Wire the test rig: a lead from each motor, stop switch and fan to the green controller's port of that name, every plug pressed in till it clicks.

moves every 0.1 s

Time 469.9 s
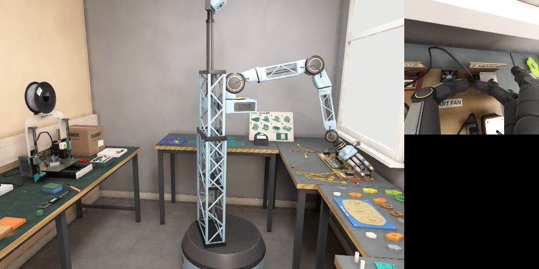C512 R752649664562573471478481405009t500482658i530594676m500515661r470594676e675488697

R499508497
hold
R500503499
R500499500t500515491m500476485
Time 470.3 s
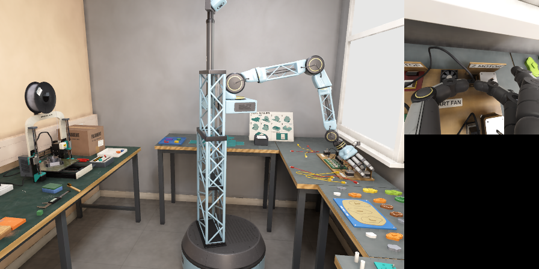C512 R752649664561573471477480405009t500482659i530594676m500515661r470594676e675488697

R500498500t500505497m500491496
Rt500499500m500501500
hold
Rt500498500
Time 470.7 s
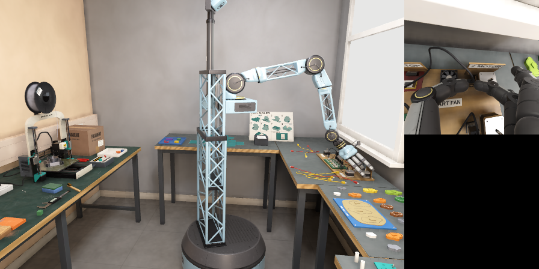C512 R752649664561573470477481405010t500482658i530594676m500515661r470594676e675488697

Rm500502500
Rt500497500i500510495m500503500r500510495
Rt500499499i500520489m500502499r500520489
Rr500520488
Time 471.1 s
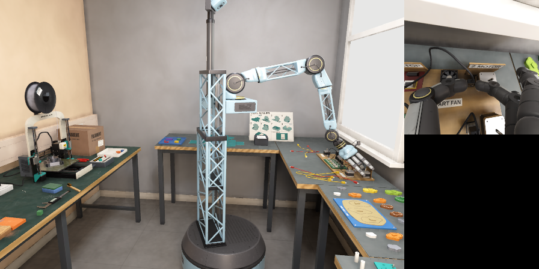C512 R752649664561573471477481405014t500480658i530608669m500517661r470608669e675488697

Ri500513492r500515490
R500499500i500509494r500508494
R500495500502502499500i500508494r500507495
R501492500504504498500i500507494r500506496
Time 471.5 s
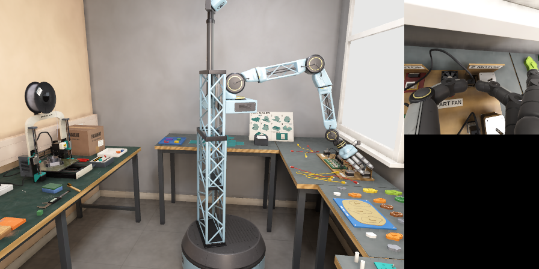C512 R752647664562573471475483405014t500480658i530620661m500517660r470621660e675487696

R501492498507509495500r500504497
R502495498510512493500i500503497r500502498
R503498498509511494500i500502498
R504499497507508496500t500502501m500498500
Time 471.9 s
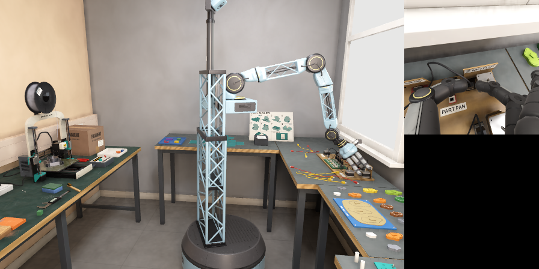C512 R753645663563572470460497409014t500480658i530624657m500517660r470622660e673485690

R502500499504505498500t500505501m500496500
Rt500504498i500498502m500493496r500502498
R500500500t500501500i500501500m500499500r500503497
Rt500500499m500499500
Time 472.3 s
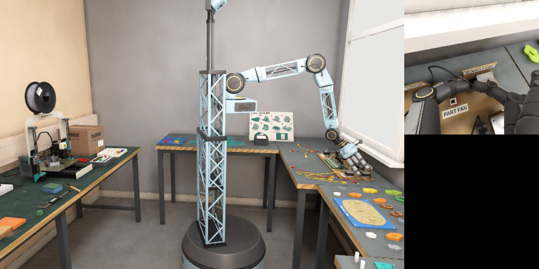C512 R754645663563572470457500410006t500483657i530624657m500513659r470620661e673485688

Rt500505497i500496503m500492496r500502499
Rt500501500i500499500m500500501r500504496
Rt500502500i500500499m500498500r500503497
R500500500t500500502i500503498m500504503r500503497
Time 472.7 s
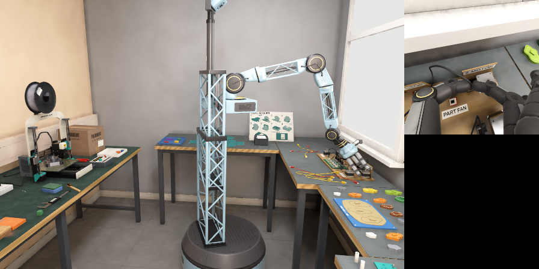C512 R754645663563572470457499410002t500485657i530623658m500511659r470623658e673485688

R500502500
R500504500
R500505500m500501500
R500504500
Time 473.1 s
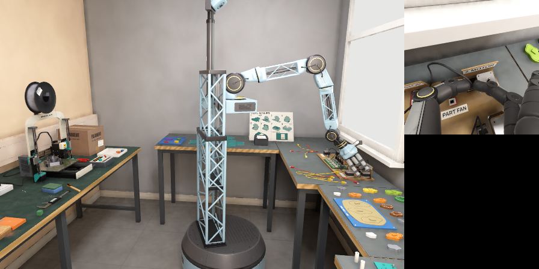C512 R754647663563572470457499410005t500485658i530625657m500513660r470624657e674487688

R500504500
R500504500t500500499
R499505500
R499507500
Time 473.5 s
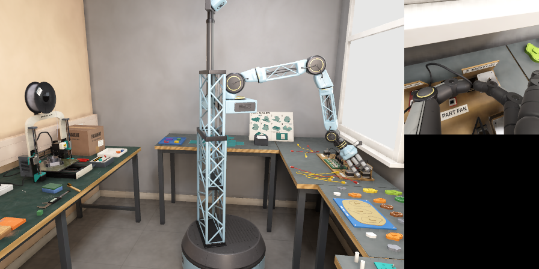C512 R754648663563572470457500410004t500486656i530625657m500513660r470624657e674488688

R499508500t500499501
R499509500
R498510500m500498500r500499501
R498511500t500501500i500497502m500496498r500495504
